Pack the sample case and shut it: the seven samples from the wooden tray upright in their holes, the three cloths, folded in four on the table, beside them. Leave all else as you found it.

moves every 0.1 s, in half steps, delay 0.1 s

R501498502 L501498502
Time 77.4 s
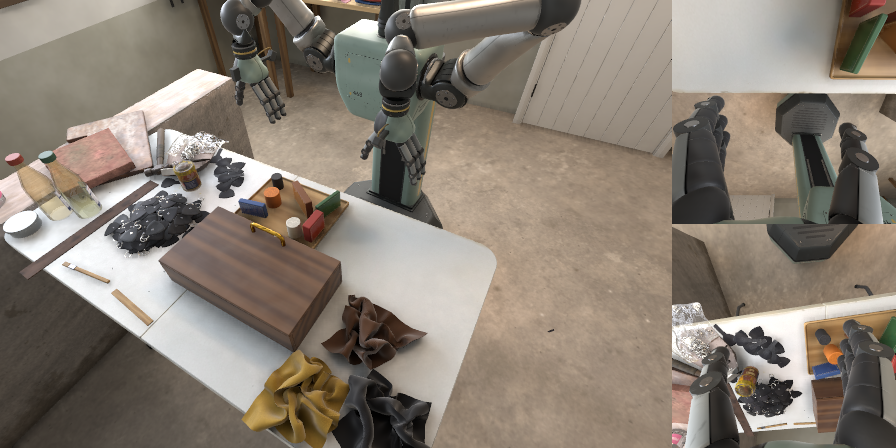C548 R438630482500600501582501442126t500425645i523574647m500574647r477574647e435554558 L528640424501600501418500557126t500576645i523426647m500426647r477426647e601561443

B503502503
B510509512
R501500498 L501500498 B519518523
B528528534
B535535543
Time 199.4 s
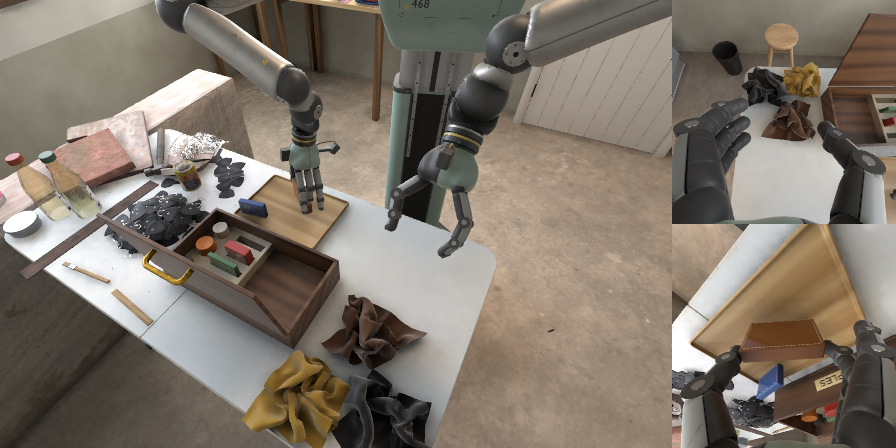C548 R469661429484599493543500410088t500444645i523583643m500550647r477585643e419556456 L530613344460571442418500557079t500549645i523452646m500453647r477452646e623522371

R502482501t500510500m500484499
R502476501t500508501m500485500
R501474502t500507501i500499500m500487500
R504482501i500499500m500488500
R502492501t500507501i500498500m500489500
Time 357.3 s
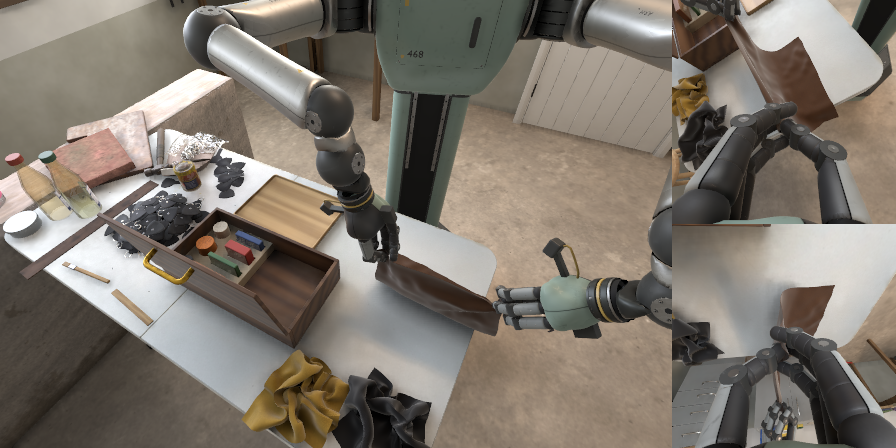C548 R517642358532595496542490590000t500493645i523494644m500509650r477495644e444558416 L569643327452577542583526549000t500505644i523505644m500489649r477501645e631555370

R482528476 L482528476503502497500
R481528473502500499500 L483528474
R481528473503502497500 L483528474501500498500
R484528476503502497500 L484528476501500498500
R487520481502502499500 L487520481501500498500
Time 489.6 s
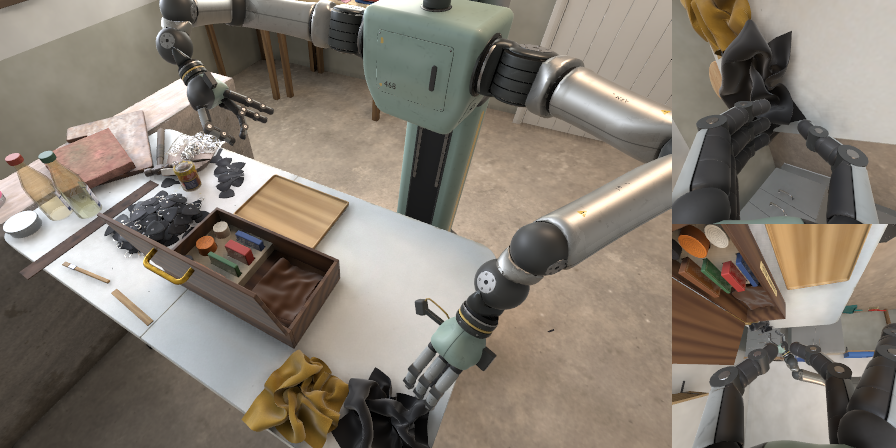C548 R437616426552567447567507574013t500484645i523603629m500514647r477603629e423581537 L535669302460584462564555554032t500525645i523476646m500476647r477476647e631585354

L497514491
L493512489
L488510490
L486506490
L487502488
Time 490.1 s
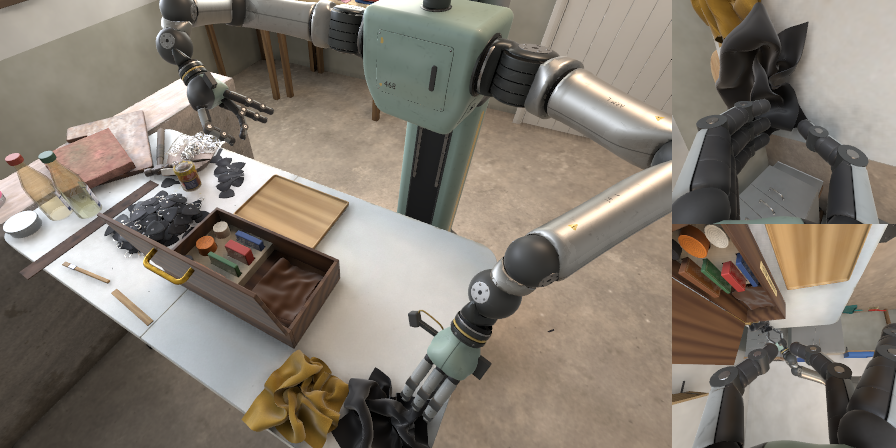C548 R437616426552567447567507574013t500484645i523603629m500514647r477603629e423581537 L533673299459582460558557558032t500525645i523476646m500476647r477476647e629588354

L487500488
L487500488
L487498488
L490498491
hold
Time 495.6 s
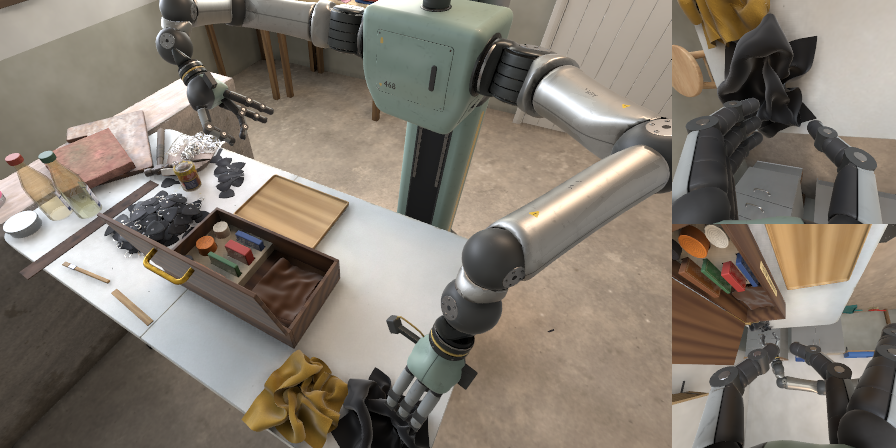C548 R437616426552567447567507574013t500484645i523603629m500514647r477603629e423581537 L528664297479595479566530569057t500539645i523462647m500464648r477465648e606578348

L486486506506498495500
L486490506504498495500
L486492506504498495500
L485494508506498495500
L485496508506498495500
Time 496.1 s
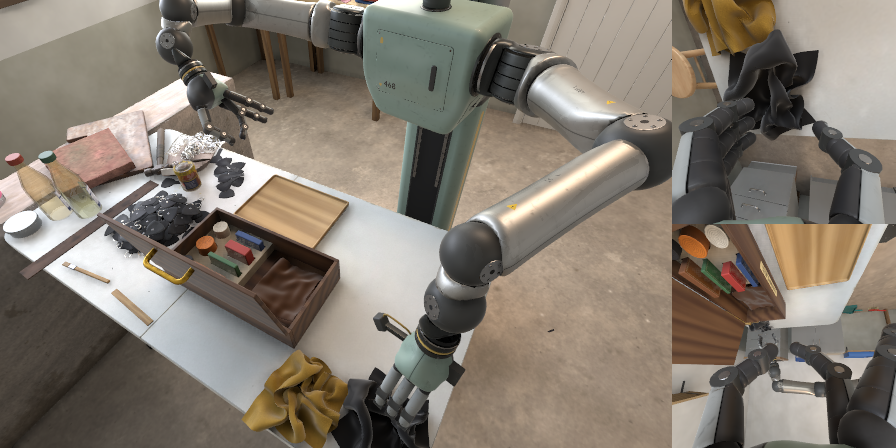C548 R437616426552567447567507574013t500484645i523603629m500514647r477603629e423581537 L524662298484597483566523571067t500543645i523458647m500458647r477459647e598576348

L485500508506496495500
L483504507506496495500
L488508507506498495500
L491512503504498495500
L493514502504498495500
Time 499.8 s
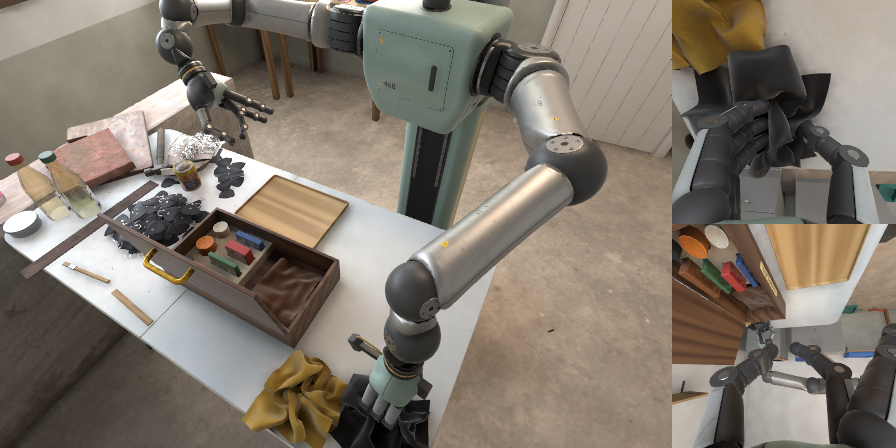C548 R437616426552567447567507574013t500484645i523603629m500514647r477603629e424581537 L518677300495600493564509576033t500526645i523477647m500475647r477478647e579584349

Lt500494500i500506500m500505500r500506500
Lt500494500i500506500m500505500r500506500
Lt500494500i500506500m500505500r500507500
Lt500494500i500506500m500505500r500507500
Lt500494500i500506500m500505500r500507500
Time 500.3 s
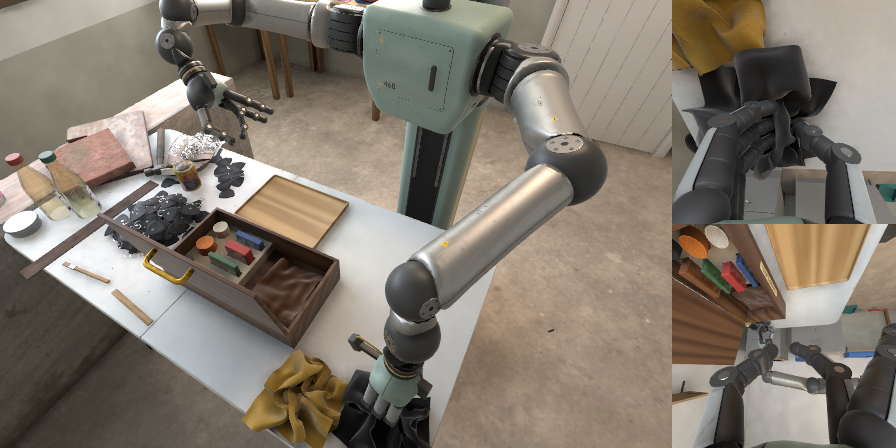C548 R437616426552567447567507574013t500484645i523603629m500514647r477603629e424581537 L518677300495600493564509576018t500518645i523485647m500482647r477487647e579584349

Lt500494500i500506499m500505500r500507499
Lt500494500i500506499m500505500r500507499
Lt500494500i500506500m500505500r500507500
Lt500494500i500505500m500505500r500506500
Lt500494500i500505500m500505500
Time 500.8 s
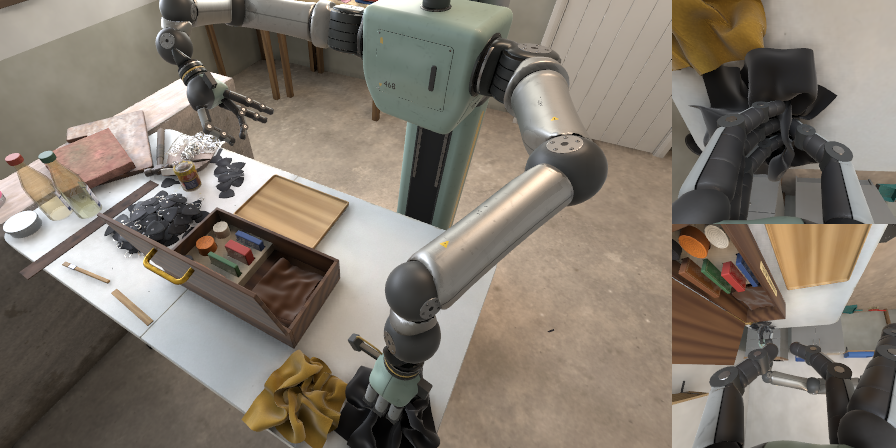C548 R437616426552567447567507574013t500484645i523603629m500514647r477603629e424581537 L518677300495600493564509576004t500511645i523493647m500489647r477496647e579584349

Lt500494499i500506499m500506499
Lt500493499m500506499
Lt500497499i500504500m500507499
Lt500496498i500501500m500503499r500502499
Lt500491496i500503498m500506497r500504498
Lt500486494i500505497m500508496r500506497
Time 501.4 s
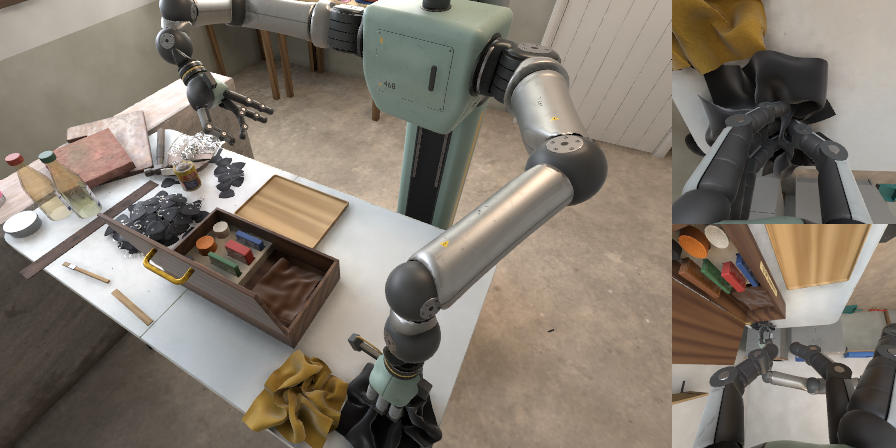C548 R437616426552567447567507574013t500484645i523603629m500514647r477603629e424581537 L518677300495600493564509576000t500509647i523498647m500491648r477499647e579584349

Lt500485493i500506497m500509496r500506497
hold
hold
L504500501
hold
hold
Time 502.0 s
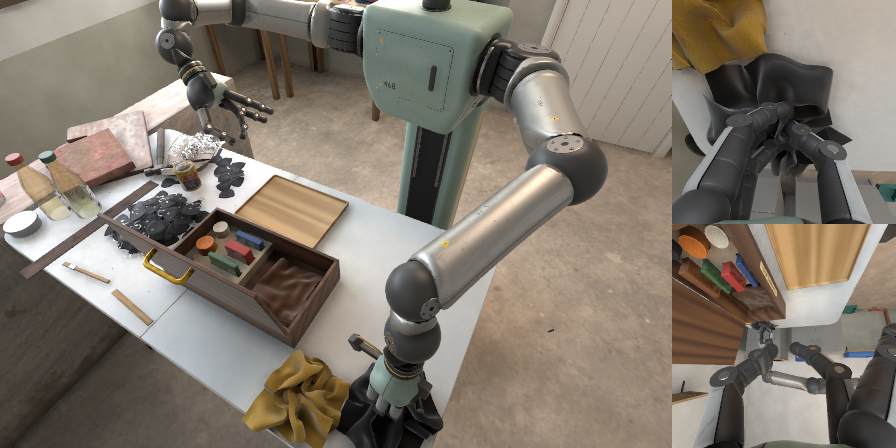C548 R437616426552567447567507574013t500484645i523603629m500514647r477603629e424581537 L518677300495600493564509576000t500506646i523501645m500489648r477504645e579584349

Lt500488494
hold
L502500501
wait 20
L503486503e498490501
L503472503499500502500e508480500
L505454506496502505500
L506444508496502505500
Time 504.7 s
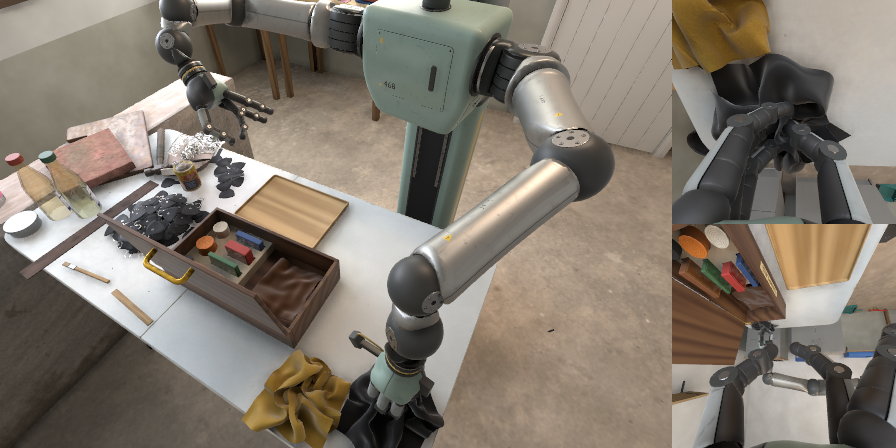C548 R437616426552567447567507574013t500484645i523603629m500514647r477603629e424581537 L519673300493599492564510576000t500506645i523502645m500489648r477504645e580582349

L507440511494502505500i500502499
L508442515494504505500
L509442517496504505500
L509444519496502505500e528466504
L510444522496502505500e529454509
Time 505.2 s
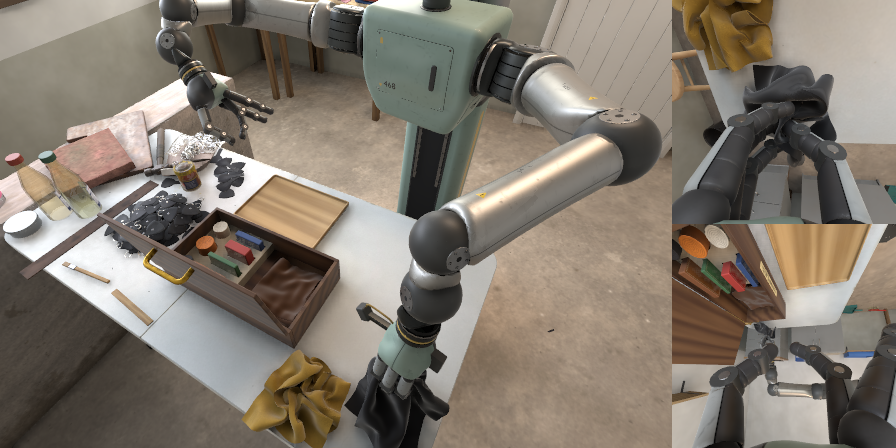C548 R437616426552567447567507574013t500484645i523603629m500514647r477603629e424581537 L520658303489599488566517574000t500506645i523502645m500489648r477504644e590575349

L511446524496504505500
L511446524495504503500
L513448525495502503500e526466510
L511446526496502505500e529464513
L512448529496502505500e530474511
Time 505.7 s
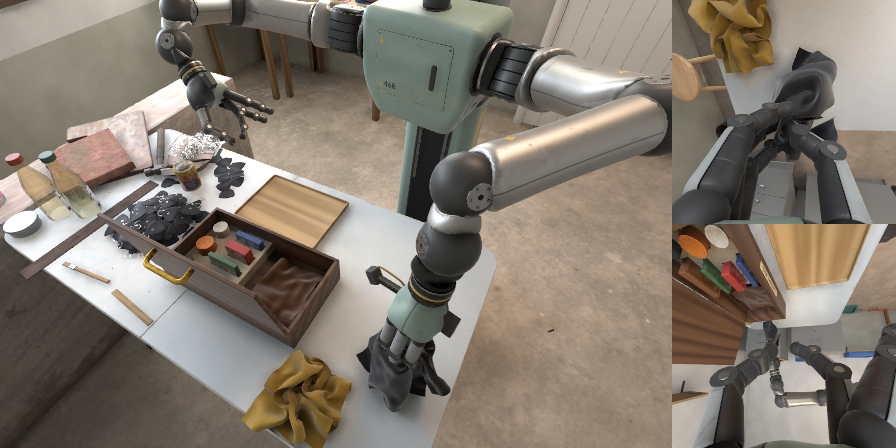C548 R437616426552567447567507574013t500484645i523603629m500514647r477603629e424581537 L522643309484597484567523571000t500506645i523502645m500489648r477504644e600564351

L512450531496504505500e528476511
L512450531496504505500e527468514
L514450531496502505500e526470516
L513450533494502505500
L512452535495504503500
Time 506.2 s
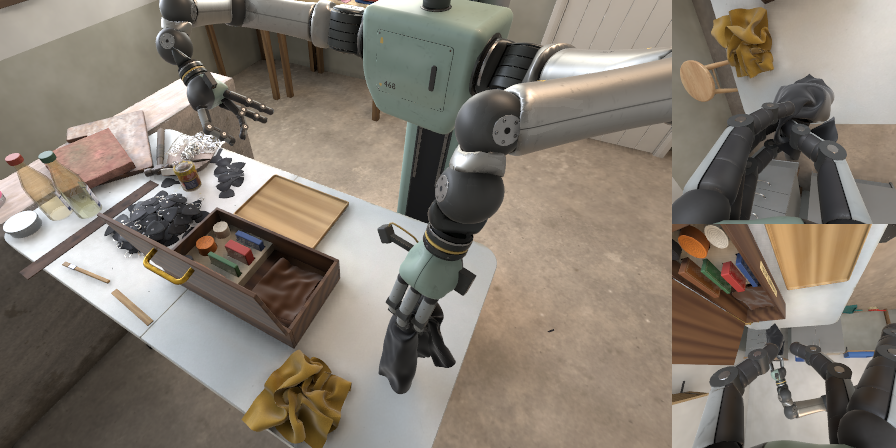C548 R437616426552567447567507574013t500484645i523603629m500514647r477603629e423581537 L525630317479596480567529568000t500506645i523502645m500489648r477504644e609556355

L510452535497504503500e521476515
L512452535496502505500e523470520
L512454537496502505500e526476518
L514454538496504505500
L512454535494504505500e522480517
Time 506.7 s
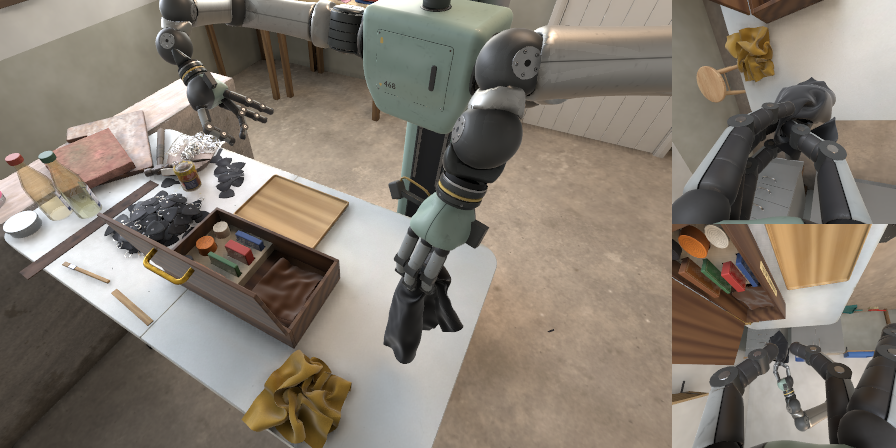C548 R437616426552567447567507574013t500484645i523603629m500514647r477603629e423581537 L527617327474594477568535565000t500506645i523502645m500489648r477504644e617550360

L510454536494502505500e520472523
L511454539497502503500e518476522
L512454537497504503500e518486516
L512454537496504505500e519490514
L512456537496502505500e519488514
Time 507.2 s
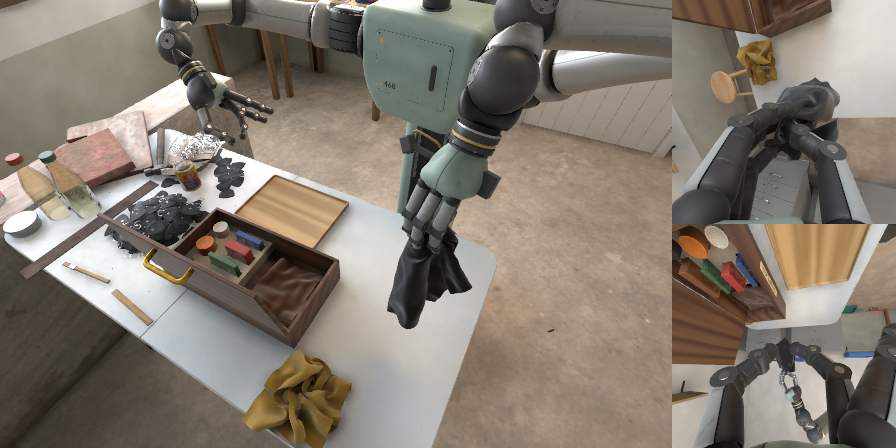C548 R437616427552567447567507574013t500484645i523603629m500514647r477603629e423581537 L530604336470591473568540561000t500506645i523502645m500489648r477504644e624545365

L512456537494502505500
L512454537494502505500
L512456535497504503500
L510464528497502503500
L508474521
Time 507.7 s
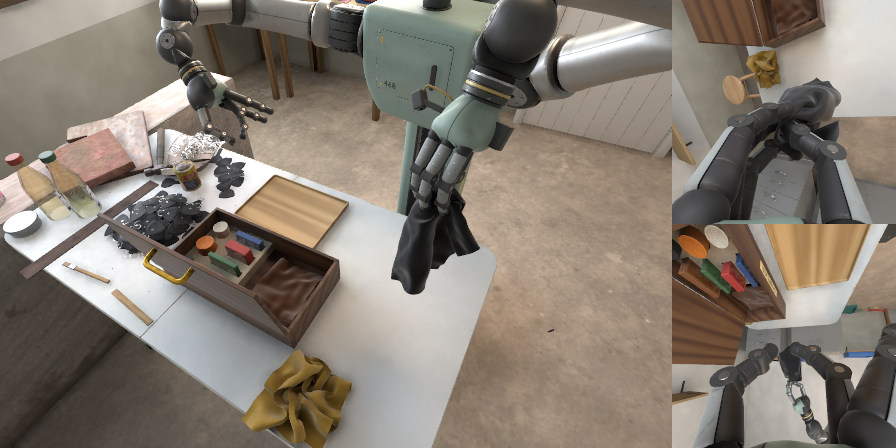C548 R437616426552567447567507574013t500484645i523603629m500514647r477603629e423581537 L532592345465589470568546557000t500506645i523502645m500489648r477504644e629543369

L505488512499502502500
L503494505
L502498501500500500500
hold
hold
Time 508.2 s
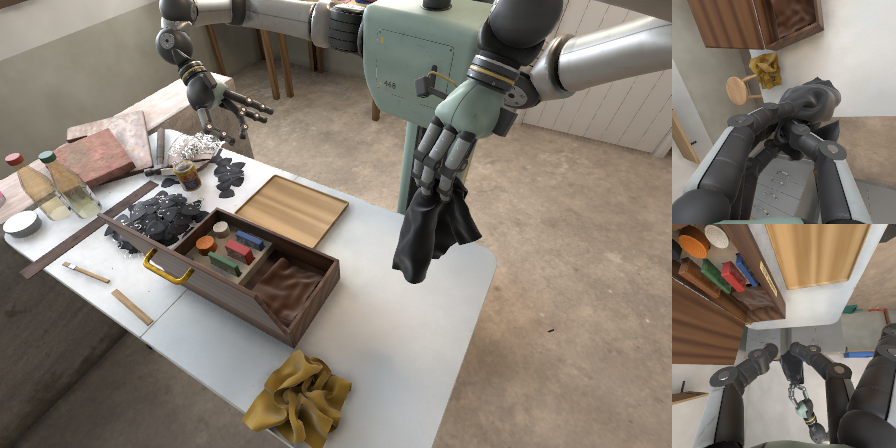C548 R437616426552567447567507574013t500484645i523603629m500514647r477603629e423581537 L533590347464588470568547557000t500506645i523502645m500489648r477504644e630542370

hold
hold
hold
Rt500498501i500499501m500502501r500499501
Rt500487504i500494505m500514504r500494505
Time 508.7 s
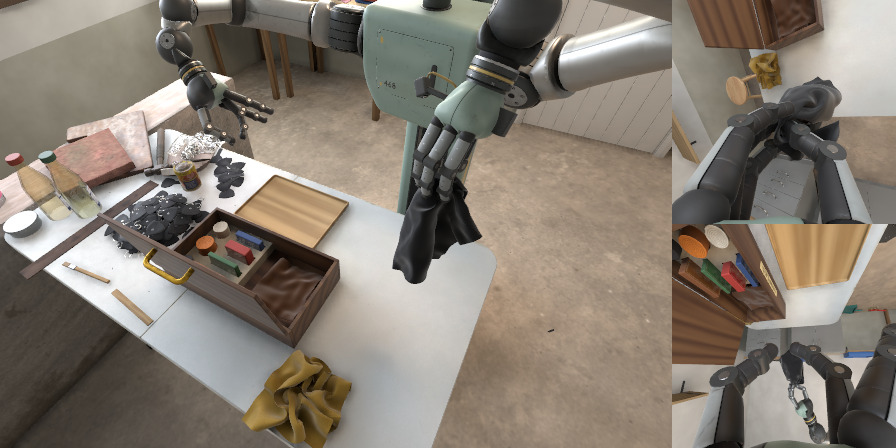C548 R437616426552567447567507574013t500484645i523603629m500514647r477603629e423581537 L533590347464588470568547557000t500506645i523502645m500489648r477504644e630542370

Rt500469506i500486510m500533505r500486510
Rt500449501i500478514m500546501r500478514
Rt500456499i500481512m500544497r500481512
Rt500467495i500484508r500484508
Rt500481494m500516495
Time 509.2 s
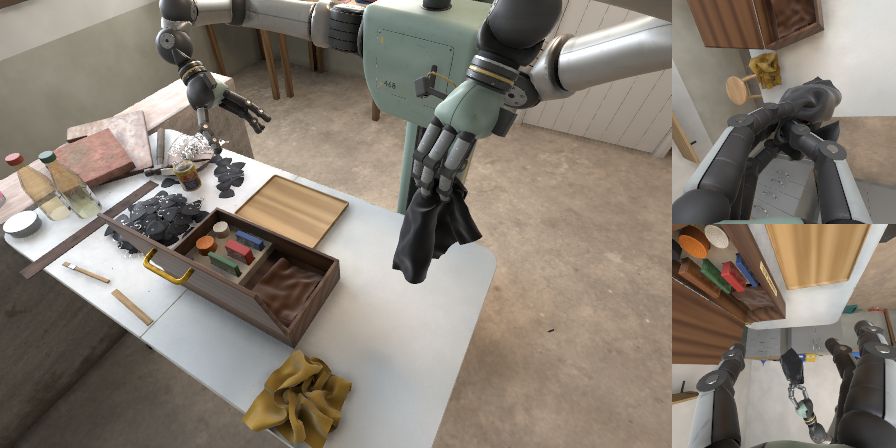C548 R437616426552567447567507574107t500438650i523581644m500563650r477582644e423581537 L532590347464588470568547557000t500506645i523502645m500489648r477504644e630542370

Rt500491496m500507497
Rt500494498
R504498499498500499500t500499498i500497500m500499499r500497500 L501496502
R512498495494502500500t500504499i500493500m500494500r500493500 L498488501
R520496489486506498500t500508499i500491500m500491500r500491500 L491478502499498502500
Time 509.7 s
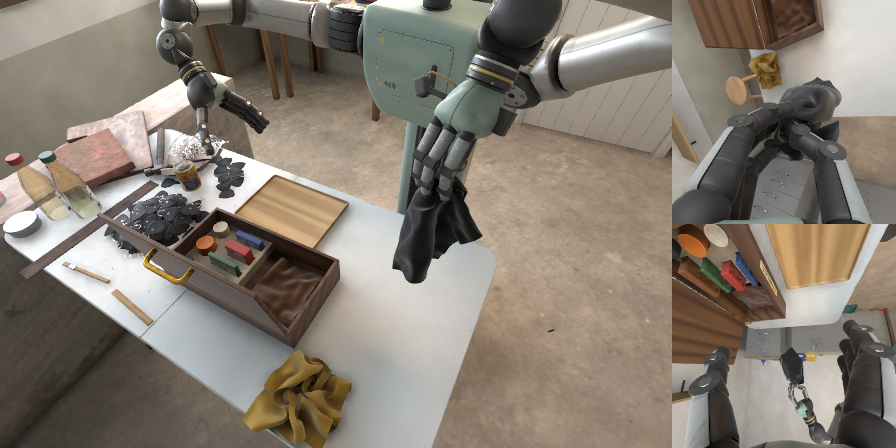C548 R437616426552566446567507574126t500427645i523572647m500572647r477572647e423581537 L532590348464588470568547557000t500506645i523502645m500489648r477504644e630542370

R530494484480510498500t500510500i500490500m500490500r500490500 L487466500501496504500
R535494479476512497500t500510500i500490500m500490500r500490500 L485460502501494504500
R539494476474512496500t500509500i500489500m500490500r500489500 L485460502501494502500e483472516
R539494476472510496500i500489500m500489500r500489500 L485462500501494502500e484466524
R539494476472510496500t500506500i500489500m500488500r500489500 L485464500501496504500e487468523
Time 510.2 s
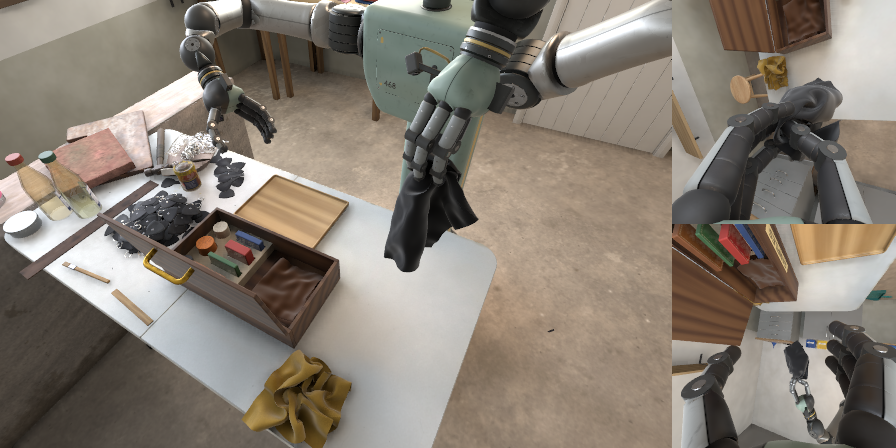C548 R446615420548553430573519565098t500440645i523556647m500556647r477556647e427586546 L528581347463588469564548560000t500506645i523502645m500489648r477504644e626537373

R541496475474512496500t500506500i500489500m500488500r500489500 L485464500501496504500e487474517
R541496475474512496500t500507500i500488500m500488500r500488500 L487466500501494504500
R539496474472510496500t500508500i500488500m500489500r500488500 L488468498501494504500
R539498474474510496500t500509500i500488500m500489500r500488500 L487470500501496504500
R542498473475512494500t500510500i500488500m500489500r500488500 L487470500501496504500
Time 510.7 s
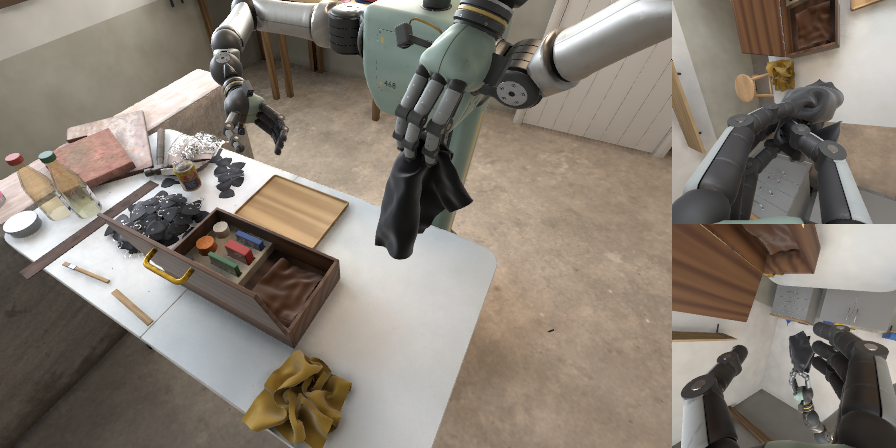C548 R456613413542531415580531551073t500448645i523539647m500539647r477539647e429590552 L524572347461587468559550564000t500506645i523502645m500489648r477504644e623530377

R542498471474512496500t500510500i500495500m500495500r500495500 L489472501501494502500
R540498470474512496500t500510500i500495500m500495500r500495500 L492474500501494502500
R542500471472510496500t500510500 L492476500501496504500
R544502472472510496500t500511500 L492476500501496504500
R542500471474512496500t500502500i500498500m500498500r500498500 L494480500501496504500
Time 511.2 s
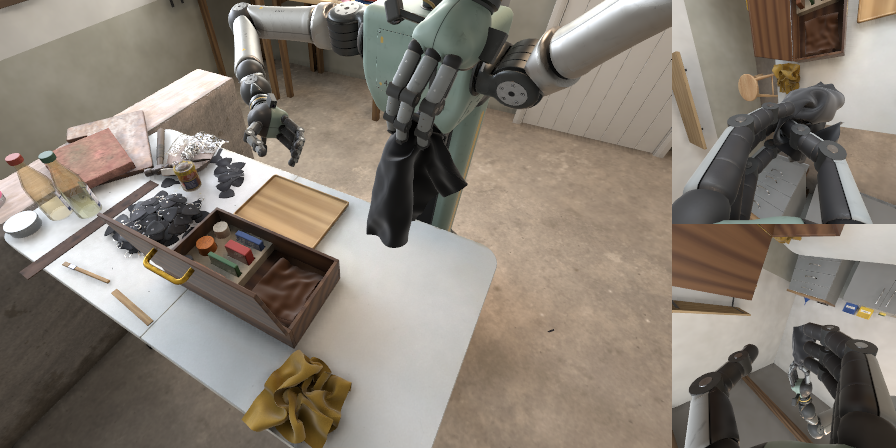C548 R467613404534507406586538534051t500462645i523530647m500530647r477530647e427595547 L520565346460586467554551567000t500506645i523502645m500489648r477504644e619527379

R543500469476512497500t500501500i500499500m500499500r500499500 L494480500499496502500
R541502467478510497500t500503500e480542429 L494482500499496502500
R542502465478508497500t500503499i500499500m500499500r500499500 L493482502
R541500462478510497500t500507498i500497499m500497499r500497499 L494482500501498502500
R541502462476510495500t500503500i500500499m500500499r500500499 L494482500e490486512
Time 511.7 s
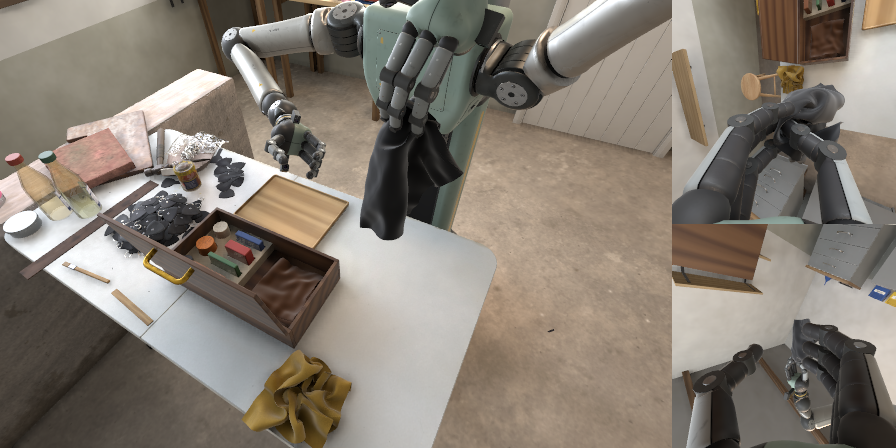C548 R478613395525486404590540517045t500466645i523529647m500529647r477529647e422606530 L518560346460585466551552569000t500505645i523502645m500489648r477504644e616525381

R539502462478510496500t500502500i500501500m500501500r500501500 L496484501499498502500e493484515
R539502460478510497500 L495484503499498502500e493486515
R538502457478510497500 L496486501501498502500e492488514
R539502453478510497500 L496486499e492490512
R539502453478510497500 L496486501499498502500
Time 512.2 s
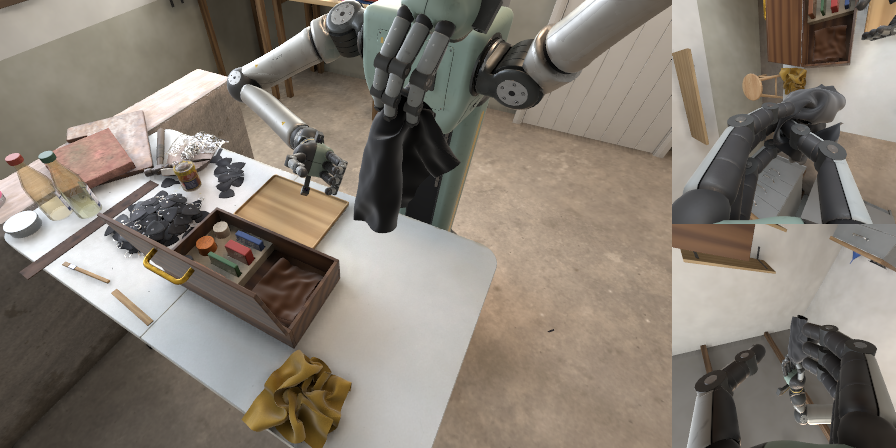C548 R488613384515466407592539501042t500469645i523529647m500529647r477529647e426625507 L516556345459585466549552570000t500505645i523502645m500489648r477504644e614522384

R537502453478510497500 L498488501499496502500
R537502453478510496500 L498490501
R537502453478510496500 L498490501499498502500
R536502450478510497500e567546422 L498492501501498502500
R533504454480508498500e565536430 L498494501
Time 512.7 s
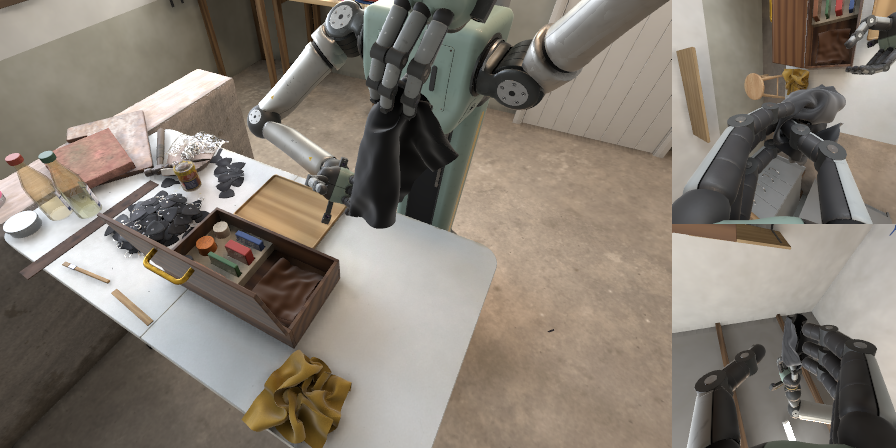C548 R498614370506447415593534485042t500469645i523529647m500529647r477529647e440643485 L515553345458584465547553571000t500505645i523502645m500489648r477504644e613520386

R528502463484506497500e556528446 L499496502500498500500
R517502478490506497500e540518466 L499496504
R507498492e517508484
hold
R501498504
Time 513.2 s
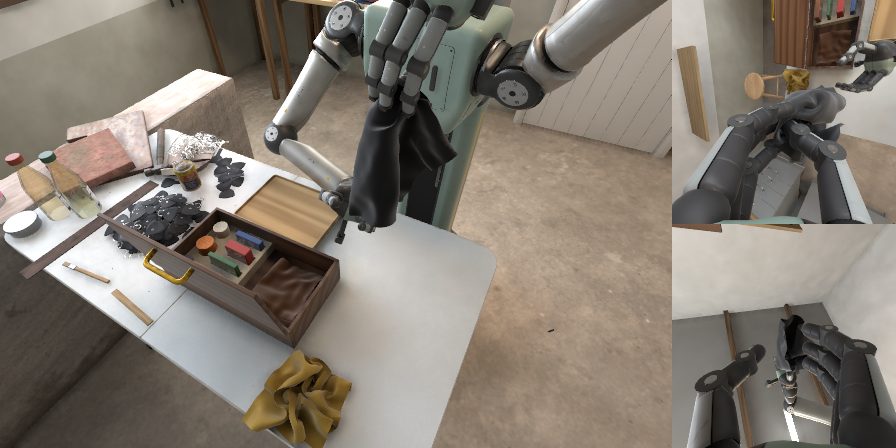C548 R503614363501438421592531477042t500469645i523529647m500529647r477529647e453649473 L514553345458584465546553572000t500505645i523502645m500489648r477504644e612520386

hold
hold
hold
R499498504
L500498506
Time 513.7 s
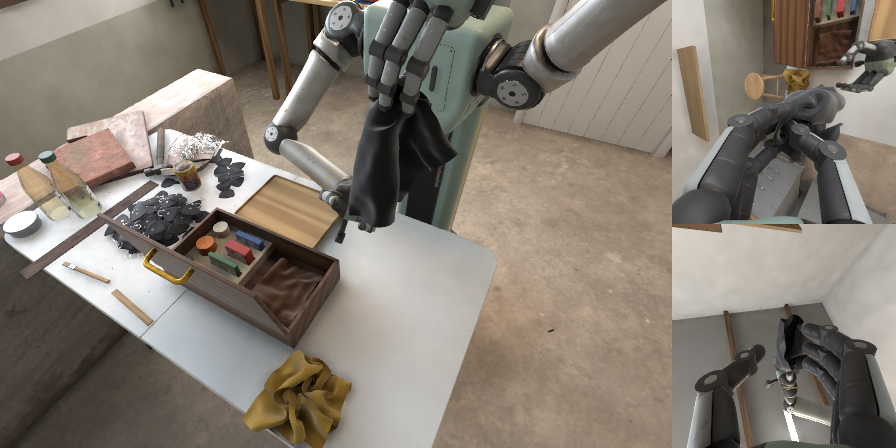C548 R503614363501438421592530477042t500469645i523529647m500529647r477529647e453650473 L514553345458584465546553572000t500505645i523502645m500489648r477504644e612520386

hold
hold
L499498502
hold
hold
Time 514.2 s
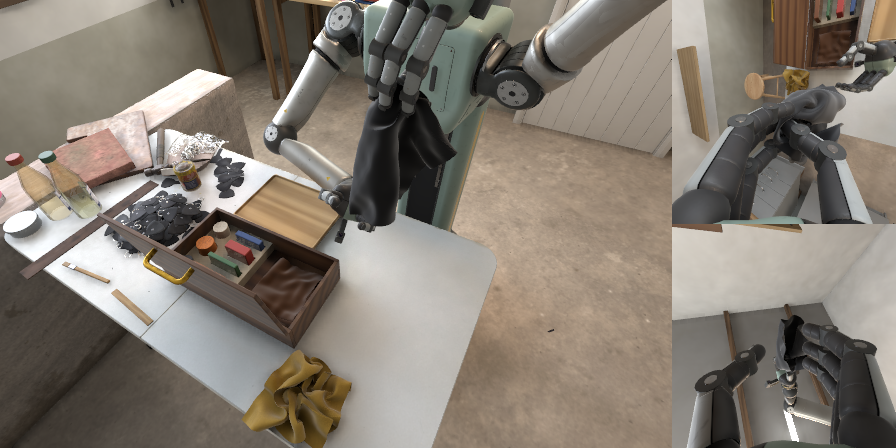C548 R503614363501438421592530477042t500469645i523529647m500529647r477529647e453650473 L514553345458584465546553572000t500505645i523502645m500489648r477504644e612520386

hold
hold
hold
hold
hold
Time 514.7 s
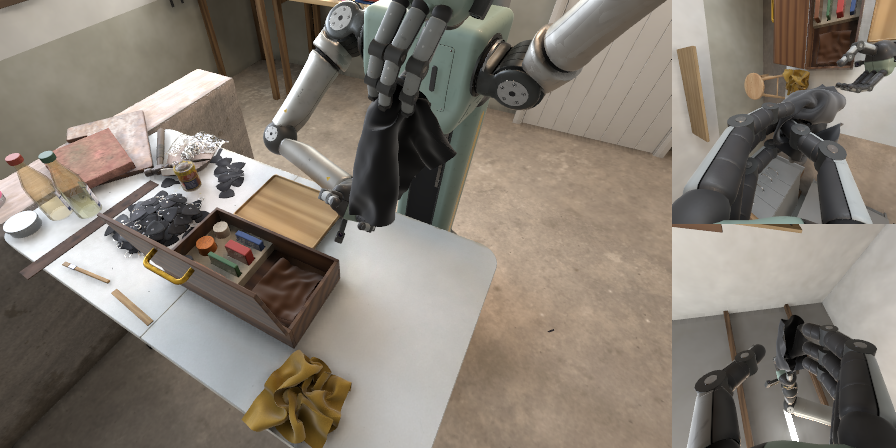C548 R503614363501438421592530477042t500469645i523529647m500529647r477529647e453650473 L514553345458584465546553572000t500505645i523502645m500489648r477504644e612520386

hold
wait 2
R500490500t500502500i500498500m500498500r500498500
R501482498i500499500m500499500r500499500
R504474495t500505499i500497500m500497500r500497500
R506468494t500502500
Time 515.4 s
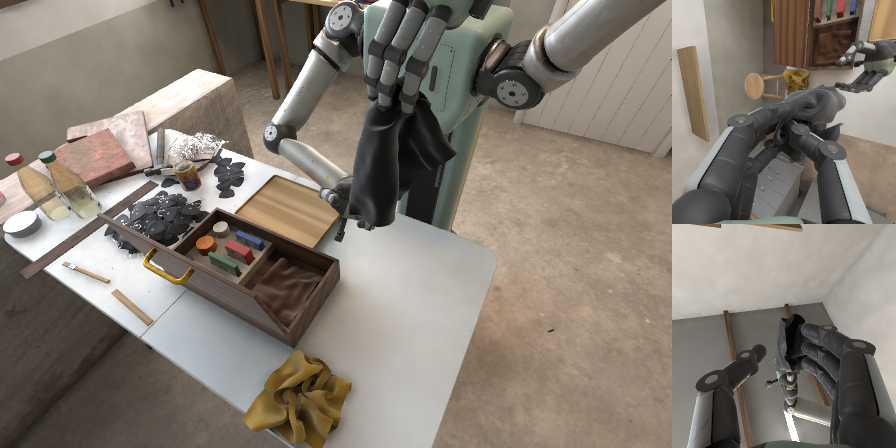C548 R503612362500438421592530477040t500470645i523528647m500528647r477528647e452649473 L514553345458584465546553572000t500505645i523502645m500489648r477504644e612520386

R507464492t500503500
R505464491t500500501
R505468489
R503468489
R503468484
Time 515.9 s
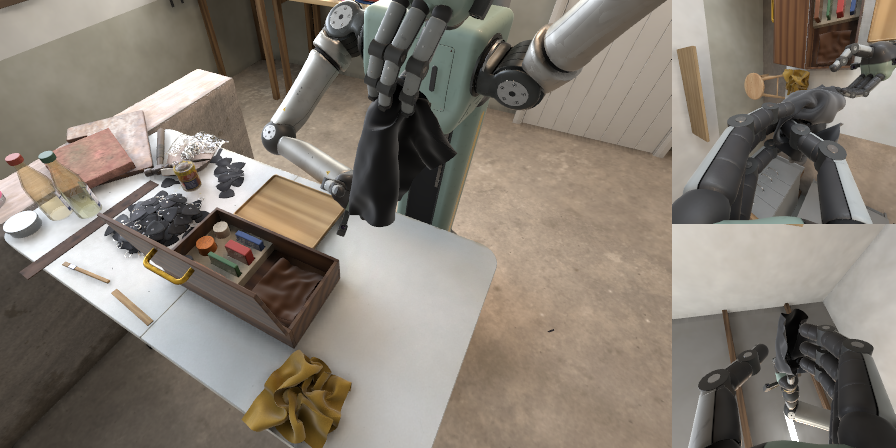C548 R505603359501438421592531477036t500472645i523526647m500526647r477526646e453646469 L514553345458584465546553572000t500505645i523502645m500489648r477504644e612520386

R503470482e501482477
R502474480
R501476477
R499482481
R499486489
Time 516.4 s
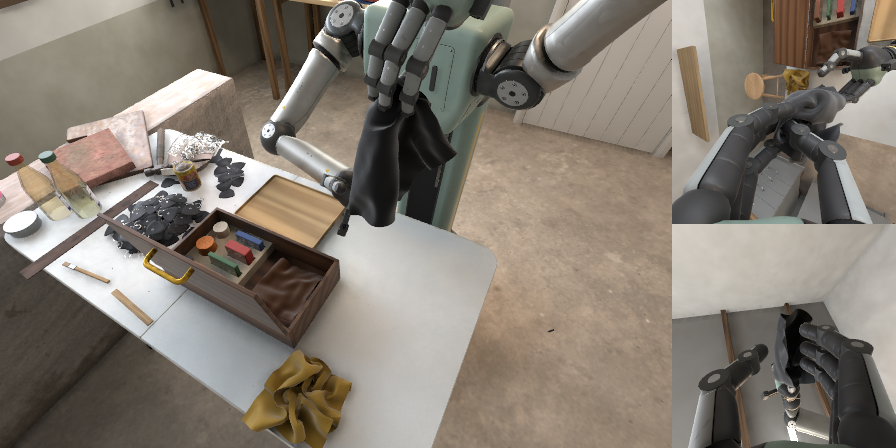C548 R505596353501438421592531477036t500472645i523526647m500526647r477526646e453642463 L514553345458584465546553572000t500505645i523502645m500489648r477504644e612520386

R499490496
hold
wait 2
Rt500505499i500497500m500497500r500497500
R501496502t500506499i500495500m500495500r500495500
Rt500506500i500495500
